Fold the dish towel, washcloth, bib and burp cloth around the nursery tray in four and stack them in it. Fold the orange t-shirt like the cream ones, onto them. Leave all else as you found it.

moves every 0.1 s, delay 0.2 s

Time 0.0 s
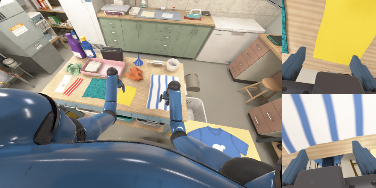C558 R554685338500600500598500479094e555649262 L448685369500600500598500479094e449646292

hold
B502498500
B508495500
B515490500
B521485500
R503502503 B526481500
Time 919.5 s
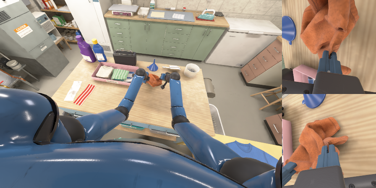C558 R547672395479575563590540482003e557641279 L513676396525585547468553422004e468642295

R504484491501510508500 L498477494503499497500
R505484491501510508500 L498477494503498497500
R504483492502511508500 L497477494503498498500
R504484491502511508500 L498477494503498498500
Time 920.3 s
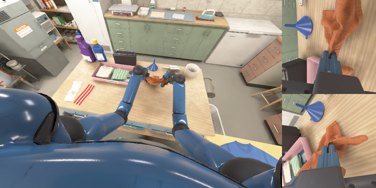C558 R551657388483567573567562459003e558646270 L511655390527578556476562426004e467645291

R502481490502510507500 L497476493504499498500
R503480490502510508500 L498476494504499498500
R503481490501511508500 L498477494503499498500
R503482491501511508500 L498477493503500498500
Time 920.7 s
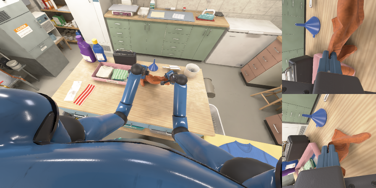C558 R553647383488562577549571450003e557647267 L510643387529573562479568430004e467645290

R503481491502510508500 L498477493504500498500
R502481490502510507500 L498478494504499498500
R501480490501510507500 L498478494503499498500
R501480491501509507500 L498478493503499498500
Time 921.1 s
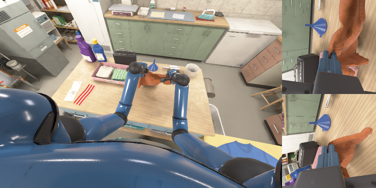C558 R554639379494560580532577445003e556648265 L509633384530569566482572433004e467645290

R502480491501509507500 L498479494504499498500
R502480491501509507500 L498480494504500498500
R501479491502509506500 L498480494504500499500
R500478491501508506500 L498480495503500499500
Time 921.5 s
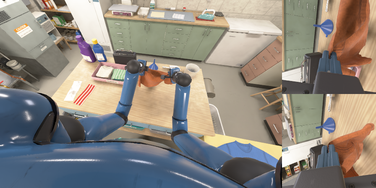C558 R555631375498558581517580443003e556648266 L508625381531565569485576436004e467645290

R500478491501506505500 L499481495503500499500
R500478492501506504500 L498482495504500499500
R500478492501506504500 L499484495503500499500
R500477492501506504500 L499484496503499498500
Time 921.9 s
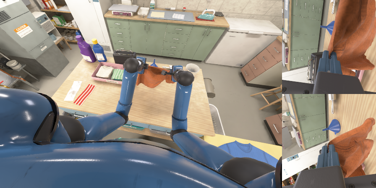C558 R555622371502556583504582444003e555647269 L508617379533561573486579440004e468644292

R500478493501505504500 L498485496503499498500
R500479494500504504500 L498486496503500499500
R499481494500504503500 L499488497
R499484494501504503500 L499490497502500499500
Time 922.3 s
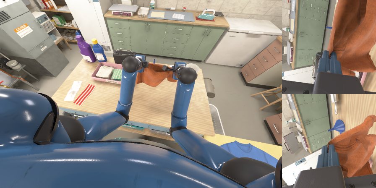C558 R555612368506555583494583445003e554644274 L507610377533557575488582444004e469643293

R500491496 L499494498
hold
hold
hold
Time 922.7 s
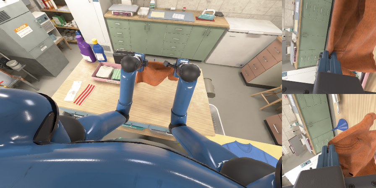C558 R555606366507555583489583446003e553642276 L507606376534555577489583446004e469643294

hold
hold
hold
hold
